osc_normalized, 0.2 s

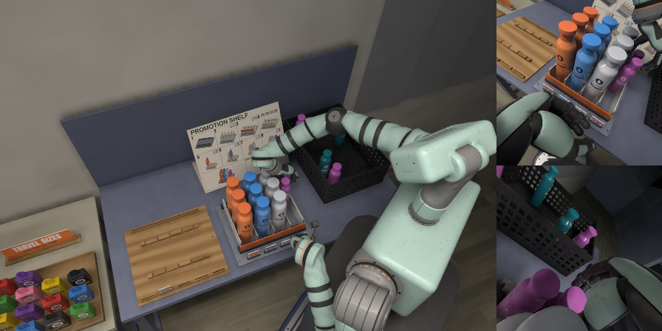R 447 -172 180, 0 0 -100, -69 -72 0, 39, tips 12 13 104, 20 64 105, 6 65 105. L 234 14 238, -17 -78 -61, -80 -26 55, 13, tips 13 -27 104, 20 -52 106, 6 -52 105. Base. Camera 48 576 1348, 38 -49 -79, -80 -60 -1

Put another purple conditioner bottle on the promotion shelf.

[-0.004, -0.001, 0.011, 0.000, 0.000, 0.000, 0.06, 0.006, 0.011, 0.000, 0.000, 0.000, 0.000, 0.000, -0.007, 0.001, 0.000, 0.000, 0.000, 0.000, 0.000, 0.000, 0.69, 0.000, 0.000, 0.000, 0.000, 0.000, 0.000, 0.000, 0.000, 0.000, 0.000, 0.000, 0.000]
